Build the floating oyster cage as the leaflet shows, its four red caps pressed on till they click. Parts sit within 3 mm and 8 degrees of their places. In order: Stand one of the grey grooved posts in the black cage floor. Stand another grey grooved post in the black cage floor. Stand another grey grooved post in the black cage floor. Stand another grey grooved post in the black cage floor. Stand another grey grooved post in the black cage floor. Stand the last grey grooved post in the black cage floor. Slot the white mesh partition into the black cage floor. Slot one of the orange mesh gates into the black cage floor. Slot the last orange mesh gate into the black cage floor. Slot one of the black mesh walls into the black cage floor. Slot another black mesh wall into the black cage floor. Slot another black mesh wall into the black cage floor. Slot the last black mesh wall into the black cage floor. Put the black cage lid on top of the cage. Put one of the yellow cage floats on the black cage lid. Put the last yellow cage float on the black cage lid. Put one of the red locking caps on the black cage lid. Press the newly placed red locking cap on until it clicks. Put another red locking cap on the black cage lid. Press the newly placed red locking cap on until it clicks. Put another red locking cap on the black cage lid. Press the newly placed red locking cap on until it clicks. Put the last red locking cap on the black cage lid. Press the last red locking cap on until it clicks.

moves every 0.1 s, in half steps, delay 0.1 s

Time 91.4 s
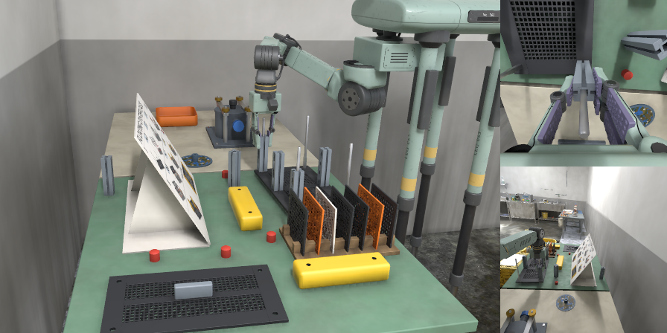C521 R511613592499600499404499473025e528556681

hold
hold
R500502500500500500520
hold
hold
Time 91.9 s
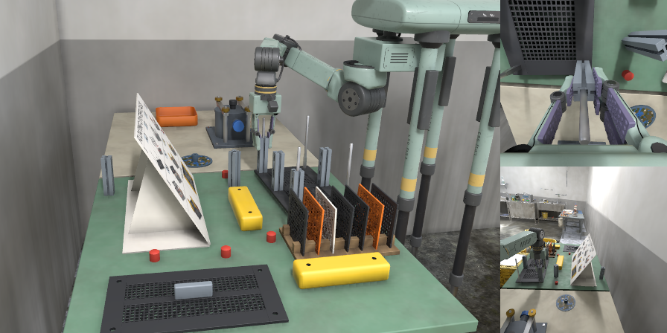C521 R511614592499600499404498473027e528557681

hold
hold
hold
R500492500
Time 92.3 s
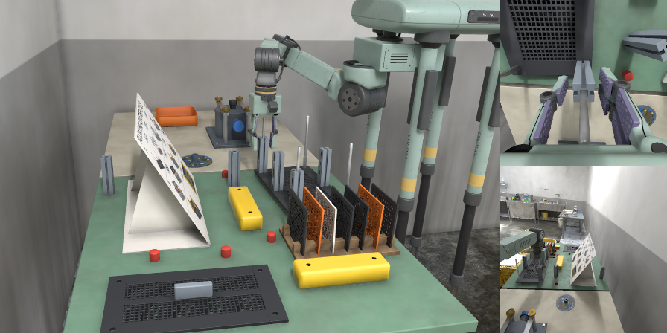C521 R511614592499600499404498473045e528557681

R500478500
R498454501
R498428501
R498406501499500498500
